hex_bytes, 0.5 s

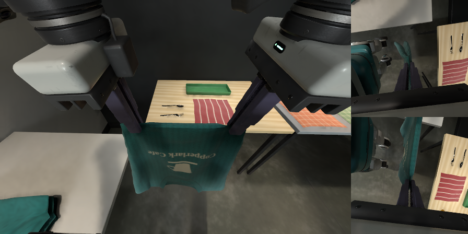R 127 186 162, -6 99 13, 3 -12 99, 6. L -87 188 168, 7 99 12, 3 -12 99, 6. Base. Camera 573, 0 70 71, 100 0 0

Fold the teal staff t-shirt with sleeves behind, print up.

8007FA805800800800F15800800800800800800F115537FF804
